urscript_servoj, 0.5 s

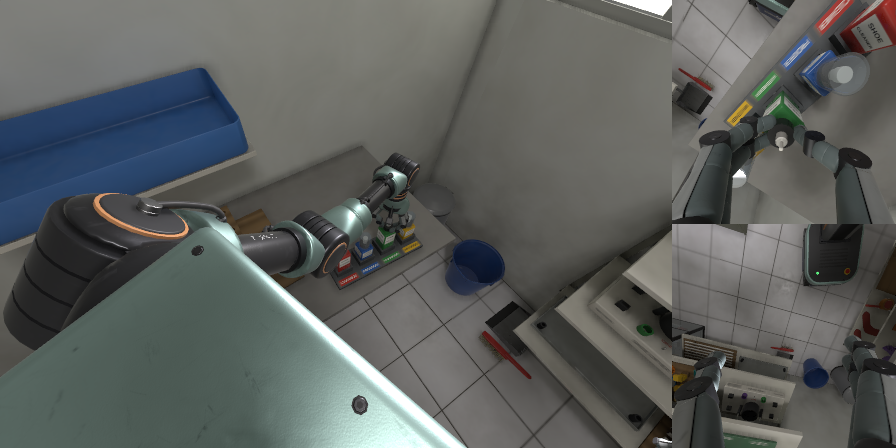R joints -6 77 124 76 -92 -57, 376 -404 367, 0 0 -100, 0 100 0, 126, tips 0 -75 146, 12 74 147, -12 74 147. L joints 36 1 49 1 -85 -70, 599 246 142, 0 -1 -100, -36 93 -1, 19, tips 0 18 144, 12 -16 145, -12 -21 146. Torso joints 924. Base. Head 40 55. Camera 110 45 875, 44 37 -82, 64 -77 0
servoj([-0.1043, 1.3423, 2.1601, 1.3239, -1.6091, -0.9984]) # right
rq_move(0) # right
set_thumb([0.000, -0.075, 0.146]) # right
set_index([0.012, 0.074, 0.147]) # right
set_middle([-0.012, 0.074, 0.147]) # right
servoj([0.6366, 0.0198, 0.8526, 0.0240, -1.4878, -1.2149]) # left
rq_move(216) # left
set_thumb([0.000, 0.018, 0.144]) # left
set_index([0.012, -0.016, 0.145]) # left
set_middle([-0.012, -0.021, 0.146]) # left
set_torso([0.924])
set_base([0.000, 0.000, 0.0000])
set_head([0.6962, 0.9613])

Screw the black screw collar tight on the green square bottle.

servoj([-0.1036, 1.3411, 2.1599, 1.3231, -1.6104, -0.9987]) # right
servoj([0.6477, 0.0172, 0.8327, 0.0167, -1.4816, -1.8121]) # left
rq_move(246) # left
set_thumb([0.000, 0.004, 0.139]) # left
set_index([0.012, -0.008, 0.143]) # left
set_middle([-0.012, -0.006, 0.141]) # left
set_base([0.000, 0.000, 0.0001])
set_head([0.6938, 0.9614])
